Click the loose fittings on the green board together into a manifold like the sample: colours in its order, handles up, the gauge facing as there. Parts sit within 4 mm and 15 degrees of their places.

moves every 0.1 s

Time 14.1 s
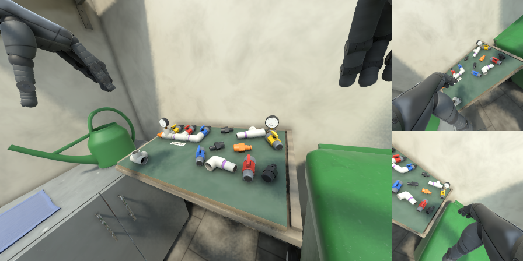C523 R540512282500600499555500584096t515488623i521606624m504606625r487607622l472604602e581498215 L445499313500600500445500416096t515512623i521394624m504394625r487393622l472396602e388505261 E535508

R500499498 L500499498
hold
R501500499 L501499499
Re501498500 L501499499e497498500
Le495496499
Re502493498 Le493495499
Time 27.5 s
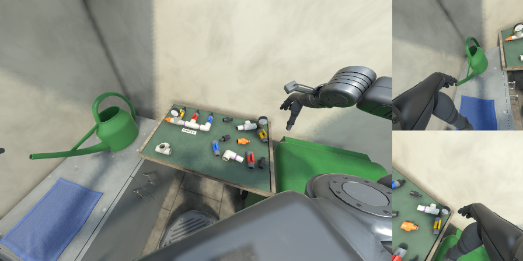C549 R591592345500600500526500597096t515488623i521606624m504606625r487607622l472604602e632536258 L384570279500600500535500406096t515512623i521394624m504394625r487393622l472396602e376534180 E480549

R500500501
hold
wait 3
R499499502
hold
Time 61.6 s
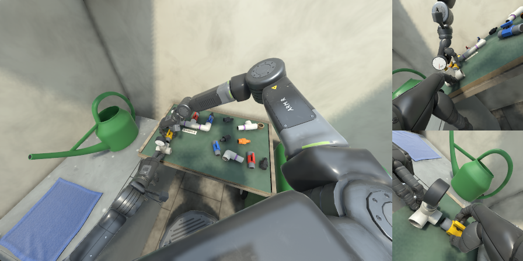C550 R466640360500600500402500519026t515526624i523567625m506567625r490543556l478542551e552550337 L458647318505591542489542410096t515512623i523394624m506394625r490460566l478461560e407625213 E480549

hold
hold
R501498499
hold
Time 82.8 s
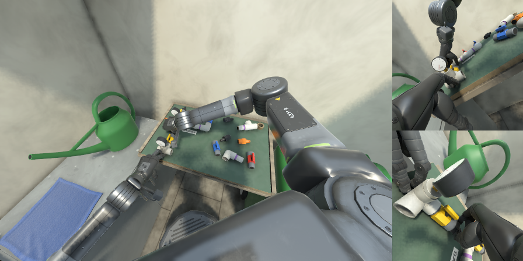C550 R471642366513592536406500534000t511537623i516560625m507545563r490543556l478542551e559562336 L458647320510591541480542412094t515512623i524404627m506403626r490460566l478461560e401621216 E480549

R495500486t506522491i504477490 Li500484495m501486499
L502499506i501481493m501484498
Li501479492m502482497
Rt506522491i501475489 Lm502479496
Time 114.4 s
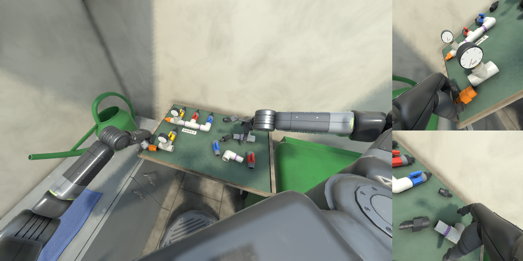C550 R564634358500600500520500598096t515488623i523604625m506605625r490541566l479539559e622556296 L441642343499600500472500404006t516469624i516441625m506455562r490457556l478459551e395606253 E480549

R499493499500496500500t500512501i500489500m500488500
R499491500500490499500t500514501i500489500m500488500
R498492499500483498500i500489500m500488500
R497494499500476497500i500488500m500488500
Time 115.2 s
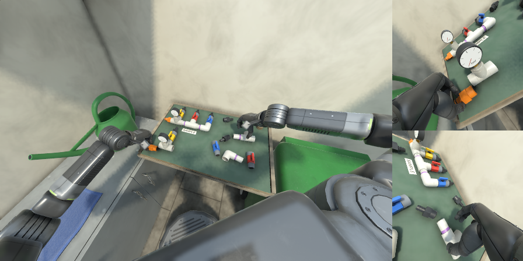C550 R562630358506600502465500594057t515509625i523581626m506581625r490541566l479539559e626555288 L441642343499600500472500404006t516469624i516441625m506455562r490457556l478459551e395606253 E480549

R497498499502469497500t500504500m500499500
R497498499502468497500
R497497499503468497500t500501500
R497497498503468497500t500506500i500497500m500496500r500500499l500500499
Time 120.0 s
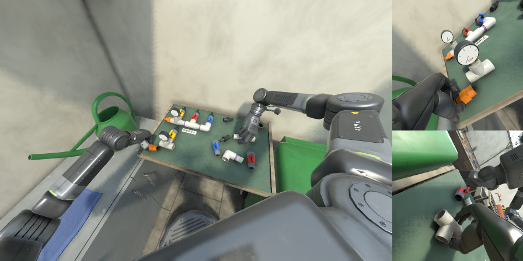C550 R564642357466594506482500402038t515520625i523573626m506573625r490540566l479539560e605562316 L441642343499600500472500404006t516469624i516441625m506455562r490457556l478459551e395606253 E480549

Rt500504500i500494500m500495500
Rt500505500i500494500m500495500
Rt500505500i500494500m500495500
Rt500500499i500499500m500495500
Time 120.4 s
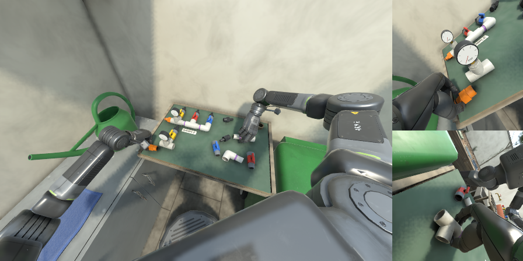C550 R564642357466594506482500402030t515523625i524567626m506568626r490540566l479539560e605562316 L441642343499600500472500404006t516469624i516441625m506455562r490457556l478459551e395606253 E480549

Rt500505499i500498499m500499499r500500499l500500499
Rt501512497i500495498m500497498r500500497l500500498
Rt501515497i499494498m500496498l501500497
Rt501511498i499495499r500500497
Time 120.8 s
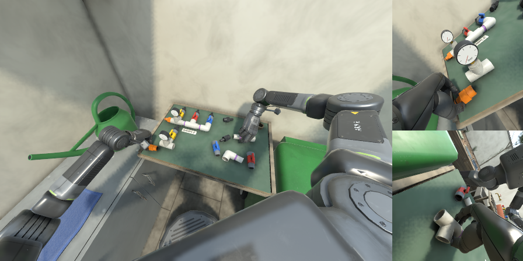C550 R564642357466594506482500402028t515524624i524567625m506568625r490540564l479539557e605562316 L441642343499600500472500404006t516469624i516441625m506455562r490457556l478459551e395606253 E480549

R499498499r500500497l501501497
hold
Rr500500497l500500498 Lt500482494
Rr500500497l500500498
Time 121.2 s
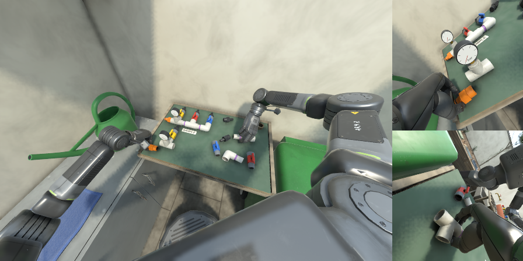C550 R564642357466594506482500402029t515524624i524567625m506568625r491540560l479540555e605562316 L441642343499600500472500404006t515469624i516441625m506455562r490457556l478459551e395606253 E480549

hold
R500494499r499501497l500501498
R499488499
R497479498
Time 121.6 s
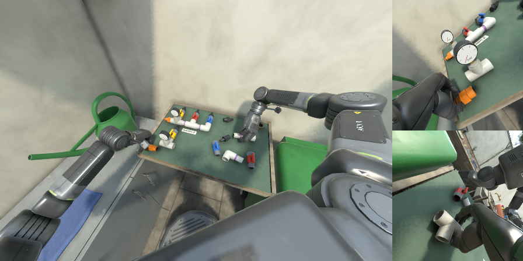C550 R563639357466594506482500402029t515524624i524567625m506568625r490541557l478541552e605561315 L441642343499600500472500404006t514469624i516441625m506455562r490457556l478459551e395606253 E480549

R493473496i499494499r500501499l500501499
R483471493500501500500
R472474490500502500500t501512497i499493498m500495498r500501499l500501499
R462479487500502500500t502514497i499492498m500494498r500501499e498491503
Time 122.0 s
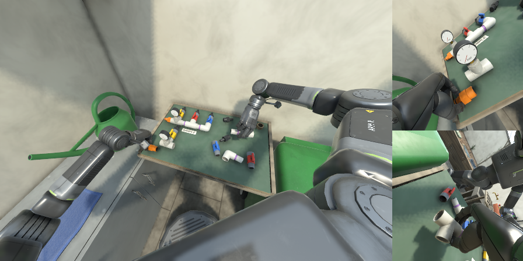C550 R555629355467594507480500402028t515524624i523567625m506568625r490542556l478542551e608558314 L441642343499600500472500404006t514469624i516441625m506455562r490457556l478459551e395606253 E480549

R455484484500502500500r500502499
R451486483500502500500 Lt503483494
R451487483500503500500
R452487484500503500500
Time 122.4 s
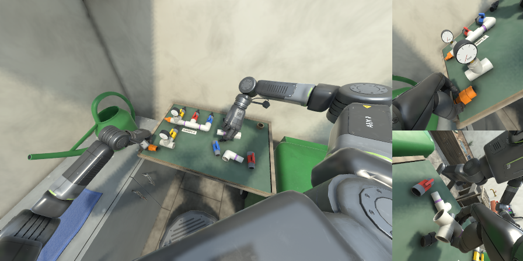C550 R536623348467594508477501403028t515524624i523567626m506568625r490543556l478542551e605556317 L441642343499600500472500404006t515469624i516441625m506455562r490457556l478459551e395605253 E480549

R452488483500503500500e484495513
R451489483500503501500e482494514
R451490483500503501500
R451491483
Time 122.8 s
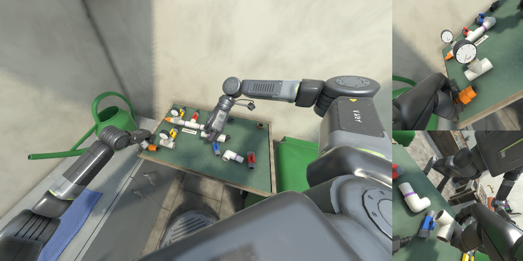C550 R516619342468594509473500404028t515524624i523567626m506568625r490543556l478542551e598554322 L441642343499600500472500404006t515469624i516441625m506455562r490457556l478459551e395605253 E480549

R451490483500502500500
R450490483500503500500e472495516
R452491483500503501500e470495515
R455493484500503501500e472495513
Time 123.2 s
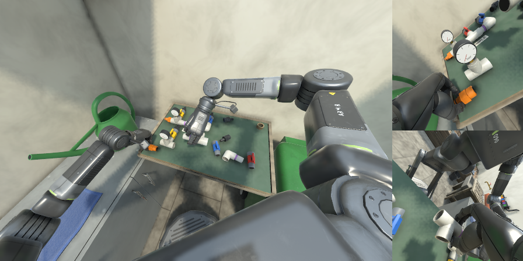C550 R496616336468594510470500405028t515524624i523567626m506568625r490543556l478542551e587553329 L441642343499600500472500404006t515469624i516441625m506455562r490457556l478459551e396606253 E480549

R461498486
R472508490
R482515493501501501500
R493524497
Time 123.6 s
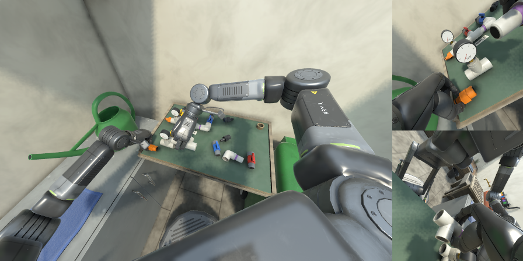C550 R485621332468594511468500405028t515524624i523567626m506568625r490543556l478542551e578554332 L441642343499600500472500404006t515469624i516441625m506455562r490457556l478459551e396606253 E480549

R499528498e495514501
R501530499500500500500e495512501
R500529499
R500529499
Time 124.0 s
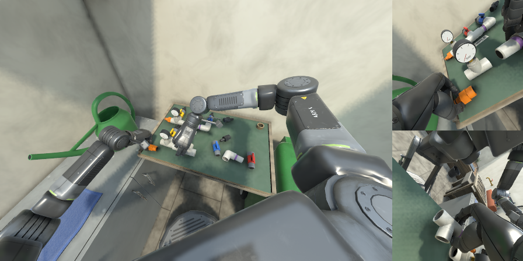C550 R485633332468594511468500405028t515524624i523567626m506568625r490543556l478542551e575560333 L441642343499600500472500404006t515469624i516441625m506455562r490457556l478459551e396606253 E480549

R500526499
R501521499
R500513499
R500505499
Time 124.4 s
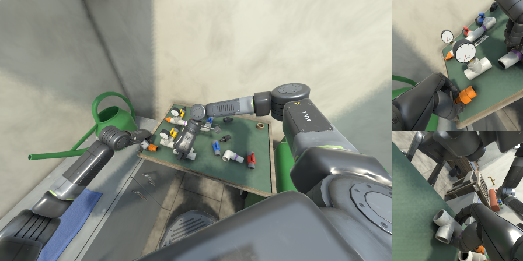C550 R485641332468594511468500405028t515524624i523567626m506568625r490543556l478542551e574565332 L441642343499600500472500404006t515469624i516441625m506455562r490457556l478459551e396606253 E480549

hold
R501499499
hold
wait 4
Lt504482494
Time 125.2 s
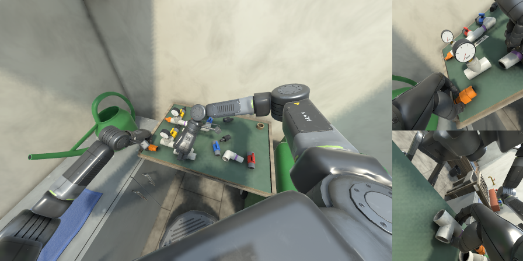C550 R485642332468594511468500405028t515524624i523567626m506568625r490543556l478542551e574566333 L441642343499600500472500404006t515469624i516441625m506455562r490457556l478459551e396606253 E480549

hold
hold
R500495500
R501490501
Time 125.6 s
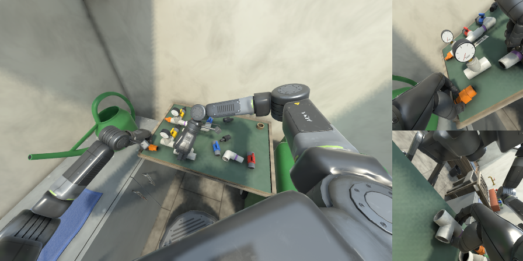C550 R485641332468594511468500405028t515524624i523567626m506568625r490543556l478542551e574565333 L441642343499600500472500404006t516469624i516441625m506455562r490457556l478459551e396606253 E480549

R501483506500501500500e501490501
R501480511500503500500e502488501
R501485516500504500500e500492501 Lt501482494
R502497516500503500500
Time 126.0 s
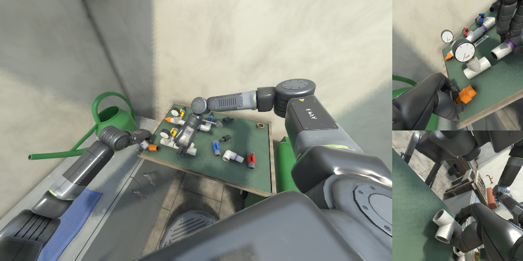C550 R486635337468594512464500407028t515524624i523567626m506568625r490543556l478542551e575562333 L441642343499600500472500404006t516469624i516441625m506455562r490457556l478459551e396606253 E480549

R501508511500502500500
R501516504
R500515500
R500511500
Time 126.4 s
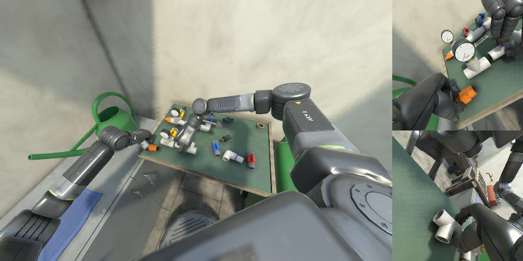C550 R486640340469594512463500407028t515524624i523567626m506568625r490543556l478542551e574565333 L441642343499600500472500404006t516469624i516441625m506455562r490457556l478459551e396606253 E480549

R500505499
hold
hold
R499499501 L501499501500501500500
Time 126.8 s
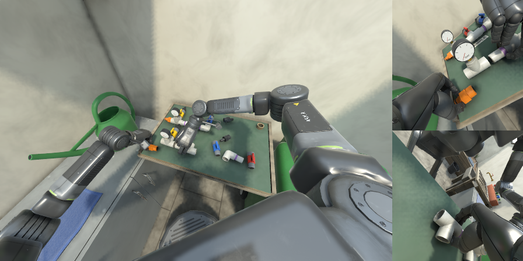C550 R486642340469594513463500407028t515524624i523567626m506568625r490543556l478542551e573566333 L441642343499600500472500404006t516469624i516441625m506455562r490457556l478459551e396606253 E480549

R498500502 L502499504
R496500503500501500500 L502499506500502500500
R495500502 L502499506500502500500
R494500502 L503498506500502500500
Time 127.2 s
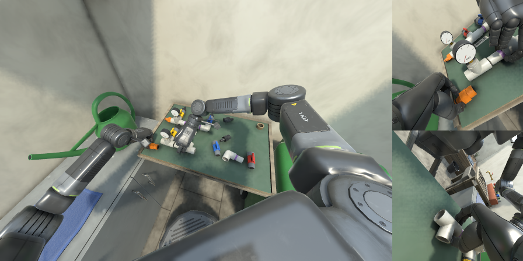C550 R485642341469594513462500407028t515525624i523567626m506568625r490543556l478542551e572567333 L442642346499600500469499405006t516469624i516441625m506455562r490457556l478459551e397605255 E480549

R494500502 L503498507500502500500
R493500502 L502498507501502500500
R492500502 L502499507501502500500
R492500502 L503499507500502499500
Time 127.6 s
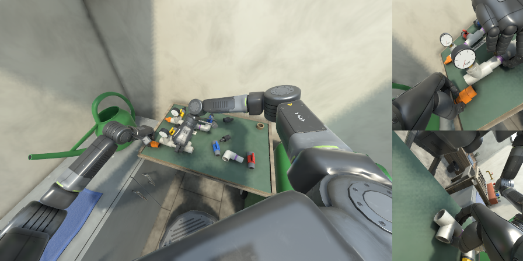C550 R482642343469594513462500407028t515525624i523567626m506568625r490543556l478542551e569567334 L443642349499600500467500406006t516469624i516441625m506455562r490457556l478459551e398604258 E480549

R493500501 L503498507500502499500
R496500500e496497501 L502498507500503500500
L502498507
L502499507500502500500
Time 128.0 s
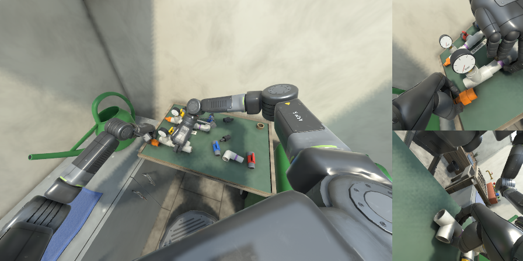C550 R480642343469594513462500407028t515525624i523567626m506568625r490543556l478542551e567567334 L444642352500600500464500407006t513469624i516441625m506455562r490457556l478459551e400603261 E480549

L503499507501502500500
L503498507501502500500
L503498507500502500500
L503498506500502500500
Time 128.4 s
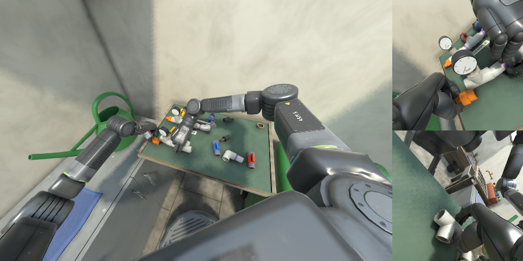C550 R480642343469594513462500408028t515525624i523567626m506568625r490543556l478542551e567567334 L445641356500600500460500408006t513469624i516441625m506455562r490457556l478459551e402602263 E480549

L503499505t506483495
L504499502500501500500
L506499499
L507499496
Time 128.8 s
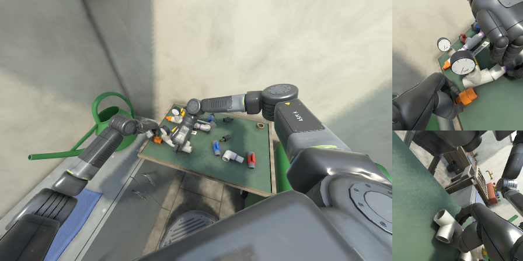C550 R480642343469594513462500407028t515525624i523567626m506568625r490543556l478542551e567567334 L447641356500600500459500409006t514469624i516441625m506455562r490457556l478459551e403602265 E480549

L508499496
L508499496
L508499497
hold
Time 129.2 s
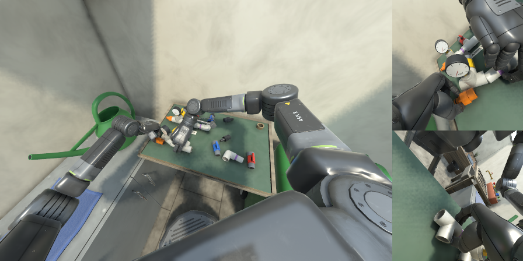C550 R480642343469594513462500408028t515525624i523567626m506568625r490543556l478542551e567567334 L450642355500600500459500409006t514470624i516442625m506455562r490457556l478459551e404603265 E480549

hold
L500499499t505481494i502515495
hold
hold
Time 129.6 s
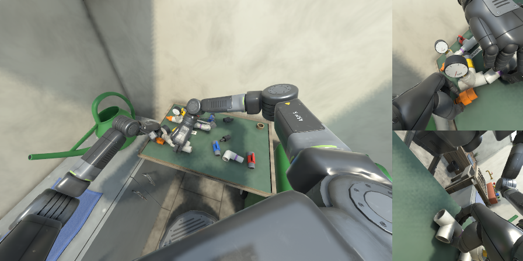C550 R480642343469594513462500408028t515525624i523567626m506568625r490543556l478542551e567567334 L450642355500600500459500409006t514469624i516441625m506455562r490457556l478459551e404603265 E480549

R502500499 L498499502500501500500
R504500498 L495499505500503500500
R506500496501501500500 L492498508501506500500
R507499495500503500500 L490498511501507500500
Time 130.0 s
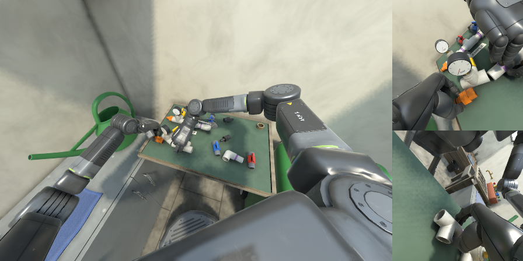C550 R482642342469594514461501408028t515525624i523567626m506568625r490543556l478542551e569566334 L448642358500600500454500411006t515469624i516441626m506455562r490457556l478459551e404602266 E480549

R505499495500507500500 L489498512500508500500
R501499494500511500500 L490498512500508500500
R499498494500514500500 L490498512500508500500
R498498494500514500500 L492498511500507499500
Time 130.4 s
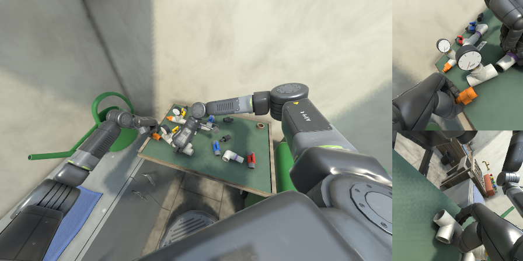C550 R482642341472594518447500415028t515525624i523567626m506568625r490543556l478542551e573565333 L443641363500600500444500417006t516469624i516441626m506455562r490457556l478459551e405598270 E480549

R497498495500514500500 L498498511500505500500
R497498495500513501500e504491500 L504499511
R498498495500510501500e504490500 L509499511501501500500
R499498496500508500500e502494500 L510499510
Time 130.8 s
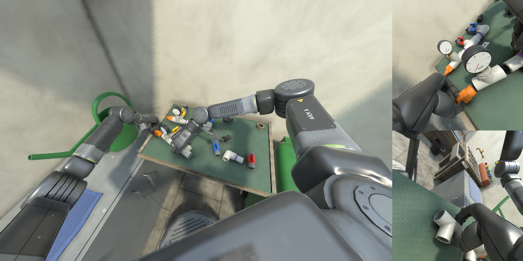C550 R482642339474594522434500425028t515525624i523567626m506568625r490543556l478542551e575562332 L445641368500600500441500419006t517469624i516441626m506455562r490457556l478459551e409596274 E480549

L509499508
L507498505
L503498502
hold
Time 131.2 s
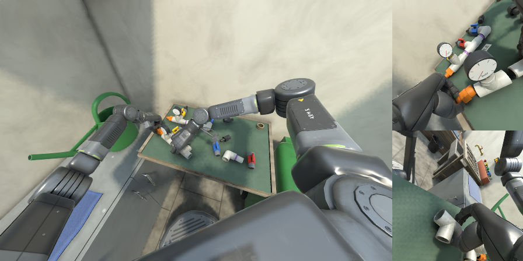C550 R482642339475594523432500427028t515525624i523567626m506568625r490543556l478542551e575562332 L448641370500600500441500419006t517469624i516441626m506455562r490457556l478459551e412595277 E480549

L500499499
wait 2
R498499500500501500500 L500499499500504500500
R496500501501502500500 L500499499500508500500
R495500501501502500500 L500499499500511500500t501483494
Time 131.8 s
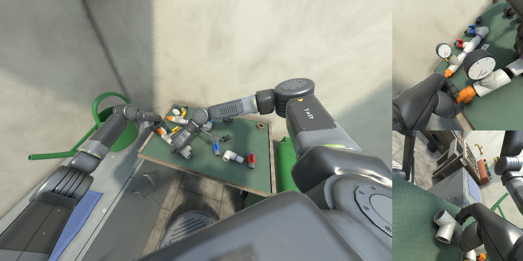C550 R481642339476594524431500428028t515525624i523567626m506568625r490543556l478542551e575562333 L448641371500600500437500423006t517469624i516441626m506455562r490457556l478459551e413594278 E480549

R495500501500502500500 L500499499500512500500
L500499499500511500500
R499500500 L501498499500510500500
hold
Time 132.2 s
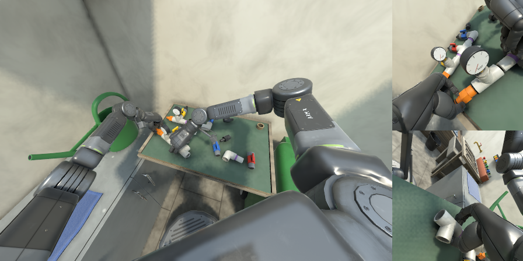C550 R480642340476594524430500429028t515525624i523567626m506568625r490543556l478542551e574562333 L448642371500600500425500433006t517469624i516441626m506455562r490457556l478459551e415592280 E480549

hold
Lt501483495i503517494
hold
hold
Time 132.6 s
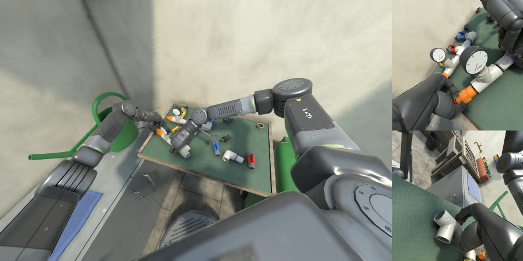C550 R480642340476594524429500429028t515525624i523567626m506568625r490543556l478542551e574562333 L448641371500600500424500435006t516469624i516441626m506455562r490457556l478459551e415592281 E480549

L499499499
R499500500 L499499498500498500500
R498500501 L500499498
R497500502 L501500496500498500500
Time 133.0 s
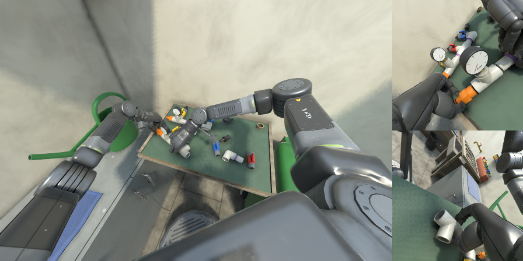C550 R479642341476594524429500429028t515525624i523567626m506568625r490543556l478542551e573562333 L448642370500600500426500433006t516469624i516441626m506455562r490457556l478459551e415592280 E480549

R496500503 L503499495
R495500504 L504499494
R494501504 L505499494
R493501505 L506499493
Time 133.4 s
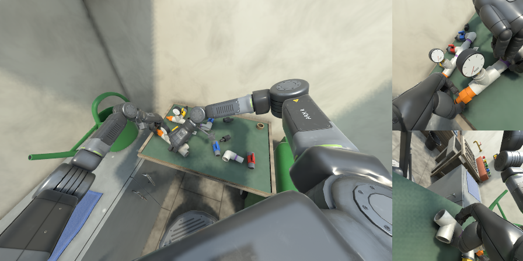C550 R478642342476594524429500429028t515525624i523567626m506568625r490543556l478542551e572563333 L449642369500600500426500432006t516469624i516441626m506455562r490457556l478459551e414594279 E480549

R493501504 L506499493
R494501504 L505500494
R496501502
Lt500483494
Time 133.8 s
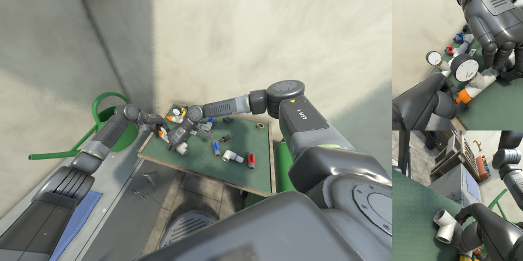C550 R476642344476594524430500429027t515525624i524567625m506567625r490543556l478542551e570564334 L452642367500600500426500432006t516469624i516441626m506455562r490457556l478459551e413595278 E480549

Rt501513497i499491497
hold
hold
R499501498501499500500 L499499497500498500500e495499498
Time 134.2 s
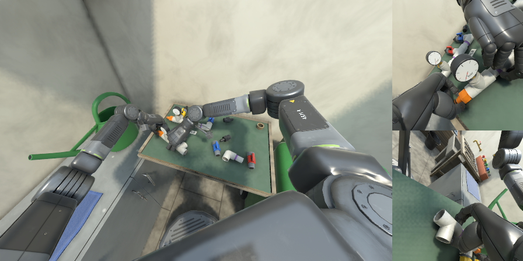C550 R476642344476594524429500429027t515525624i524566625m506567625r490543556l478542551e570564334 L452642367500600500426500432006t516469624i516440626m506455562r490457556l478459551e413595278 E480549

R499501497501497500500 L498499494500497500500
R500501494500495500500t501514497i499492498m500496499 L496499489500495500500
R500501491500493500500 L496499485500493500500
R500500489500492500500 L495499483500491500500
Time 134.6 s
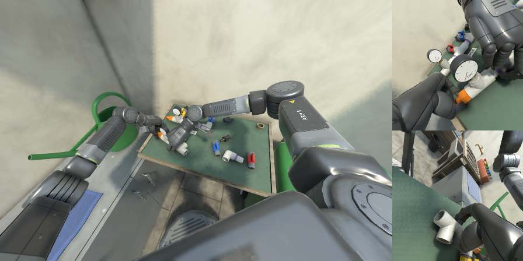C550 R476642343474594523434500425027t514525624i524566625m506567625r490543556l478542551e570564333 L450642363500600500431500427006t515468624i516440626m506455562r490457556l478459551e409597274 E480549

R500500489500491500500e495502501 L495500482500490500500
R500501490500491500500 L495499482500490500500
R500501490500491500500 L496499482500490499500
R500500490500491500500 L496499483500490499500
